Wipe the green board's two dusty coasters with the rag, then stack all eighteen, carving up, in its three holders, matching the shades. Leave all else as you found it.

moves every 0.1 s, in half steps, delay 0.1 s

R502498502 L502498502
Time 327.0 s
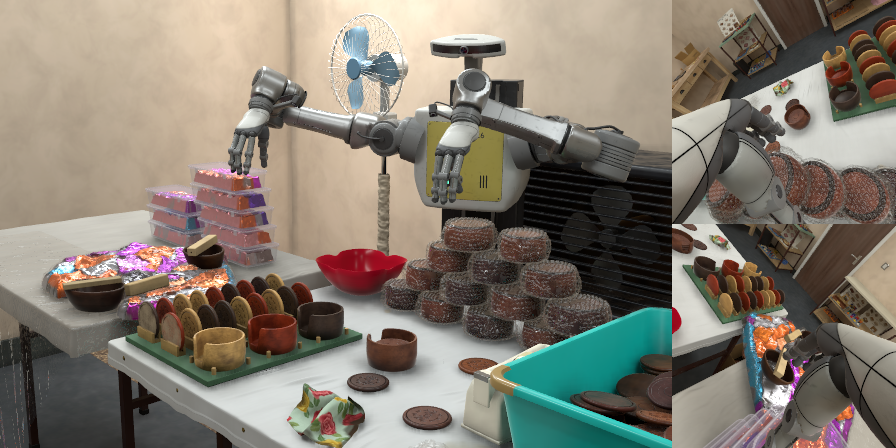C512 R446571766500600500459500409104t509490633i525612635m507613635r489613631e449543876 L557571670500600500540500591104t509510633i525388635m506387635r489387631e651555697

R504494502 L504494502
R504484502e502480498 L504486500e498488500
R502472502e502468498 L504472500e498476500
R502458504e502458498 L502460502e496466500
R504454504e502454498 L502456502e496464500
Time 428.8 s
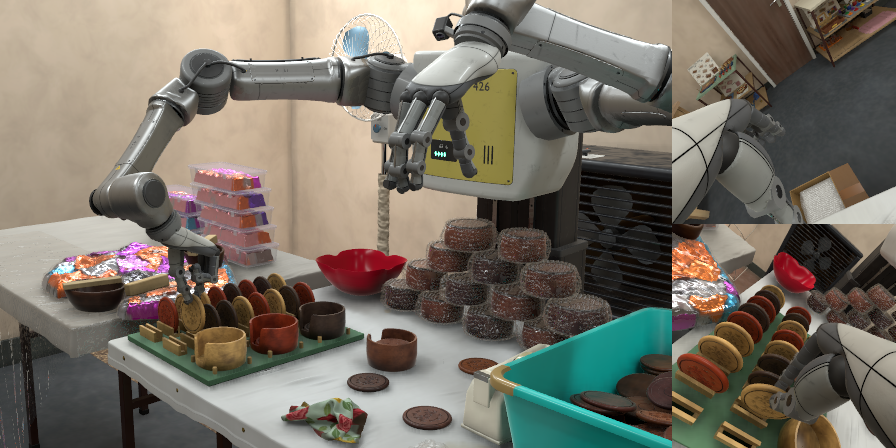C512 R432607615498600499576502565000t517540634i519558636m507547574r489544566e434507666 L526532478500600500570500571104t509510633i525388635m506387635r489387631e625515514

R532440497478500524500t502515495m500500497r500501497e501426542
R540460481476500526500e504448524
R545482463476500524500t502515495m500500497r500501497
R551498451476500524500
R553510445478500524500t502515495m500501497r500501498
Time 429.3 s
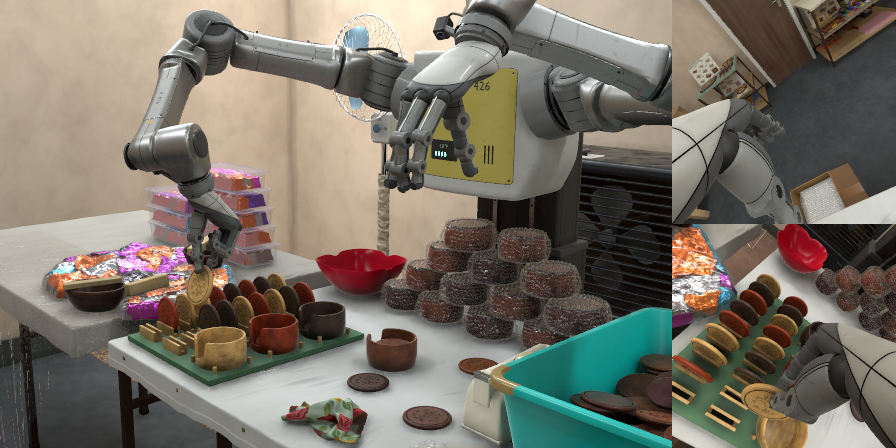C512 R441596609474594478571534562000t517540635i518558636m507548570r489545562e435493670 L526532478500600500570500571104t509510633i525388635m506387635r489387631e625515514

R553516447478500524500
R541528459482500518500
R528538475488500512500
R512528490
R504510500498498500500
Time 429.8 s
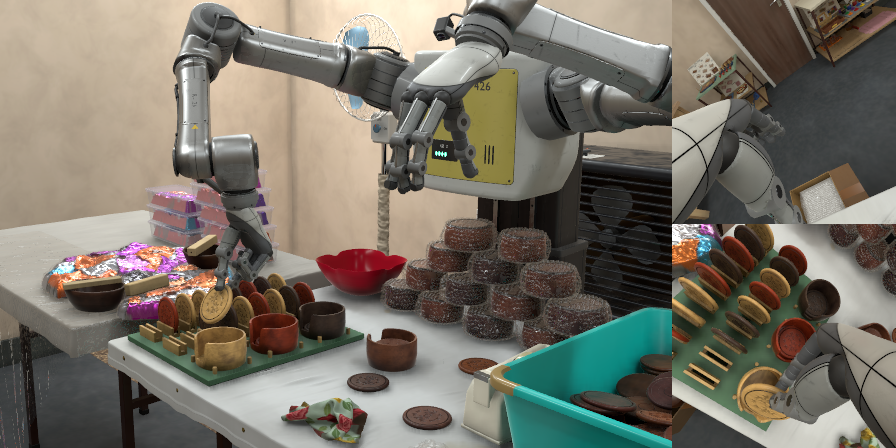C512 R451603597458584465563554555000t517540635i518558636m507549568r489546560e438493659 L527532478500600500570500571104t509510633i525388635m506387635r489387631e625515514

hold
R500498504498500500500
hold
hold
R498518502t502515495r499501500
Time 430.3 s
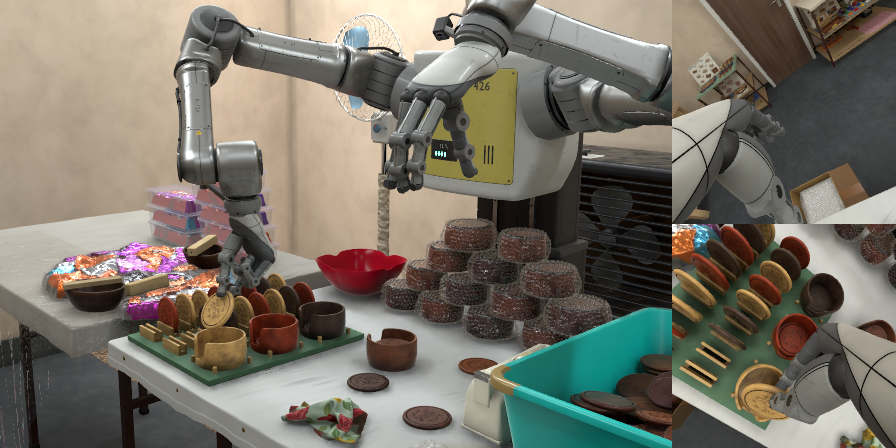C512 R451604597458584464563555555000t517540635i518558636m507549568r489546560e438493659 L526532478500600500570500571104t509510633i525388635m506387635r489387631e625515514

R496540502t502515495
R496550500t502515495
R498550500t502515495
R496542502t502515495
R498530502t501511496i502489496
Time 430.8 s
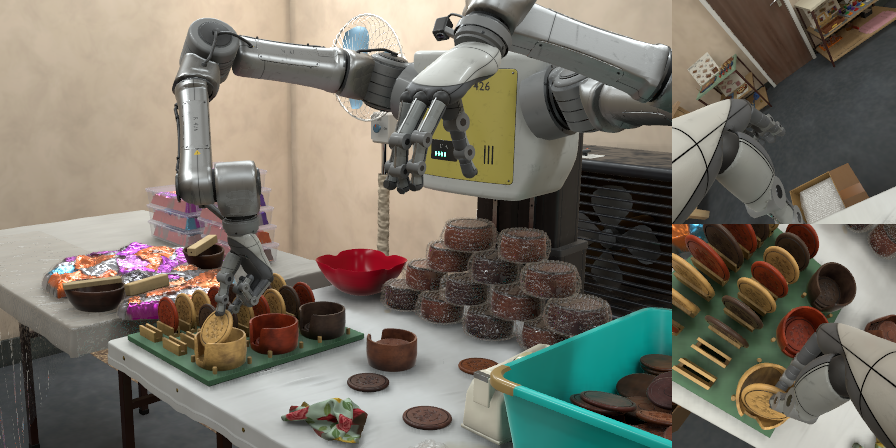C512 R450615597459584465563554555000t517540635i518558636m507549568r488547560e438502656 L526532478500600500570500571104t509510633i525388635m506387635r489387631e625515514

R500516502t500504499i500496499
Rt500499500i500501500
hold
R500498502i500501500
Rt500500499
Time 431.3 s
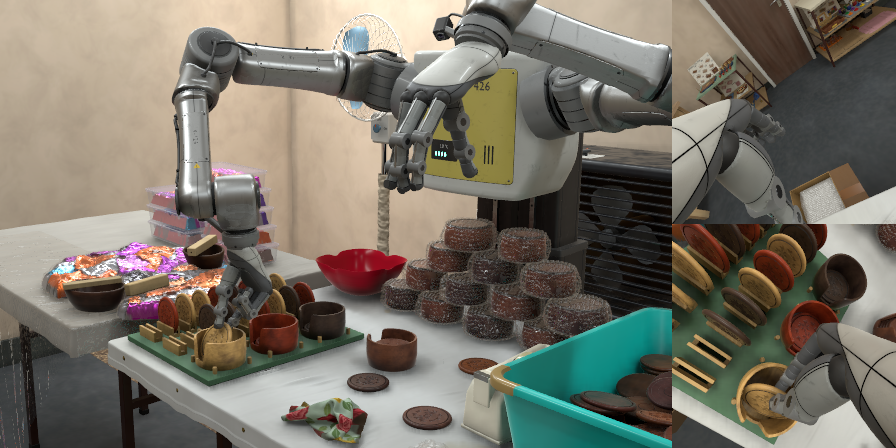C512 R449618596459584464563555555000t516538635i517560636m507549568r488547560e438503655 L526532478500600500570500571104t509510633i525388635m506387635r489387631e625515514

Rt500497500i500503500
Rt499494500i499508499m500499503r500499503
Rt499495500i499507499m500500505r500499506
Rt500499500i499504500m500499508
Rm500500505r501499506
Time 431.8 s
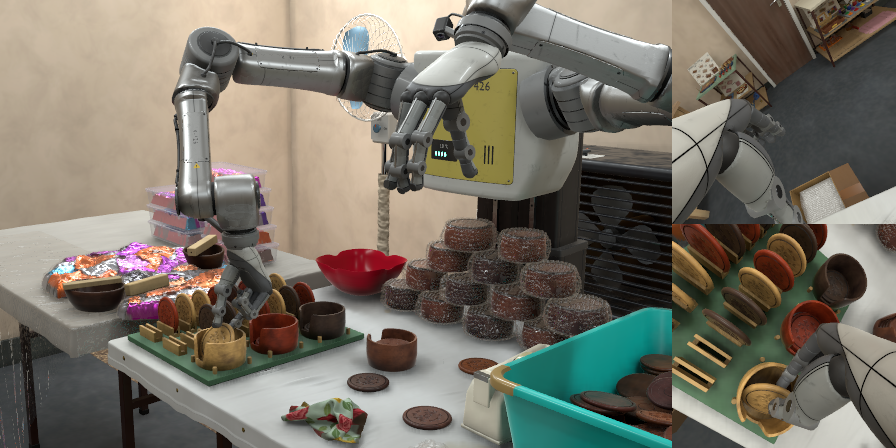C512 R449618596459584464563555555008t516533634i517567635m507548572r488545565e438503655 L526532478500600500570500571104t509510633i525388635m506387635r489387631e625515514

Rm500501504r501499505
Rm500500502r501498504
Rm500500502r500499502
Rm500500502
R502496504502500498500m500500502
R510480512506500492500m500500502e500494502
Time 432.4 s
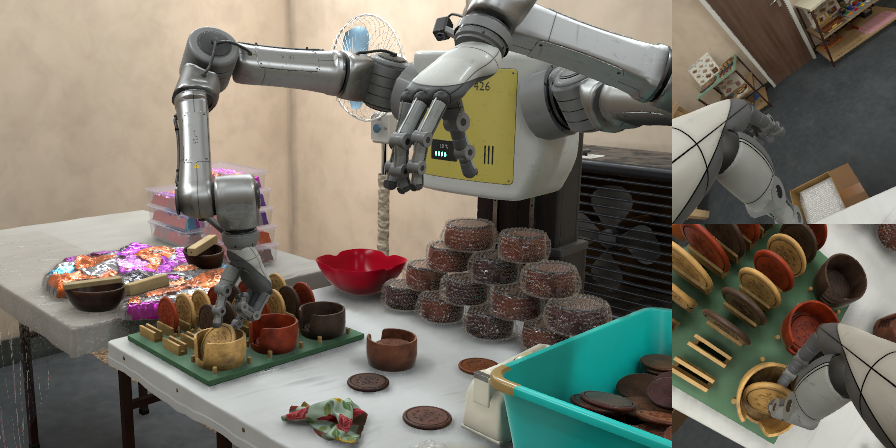C512 R449618596459584465563554555007t516534635i517567636m507548578r489543571e437503655 L526532478500600500570500571104t509510633i525388635m506387635r489387631e625515514

R516462524514500484500e496488514
R501444534520500478500m500499501
R477440544524500474500
R445460557522500474500
R421486569520500478500
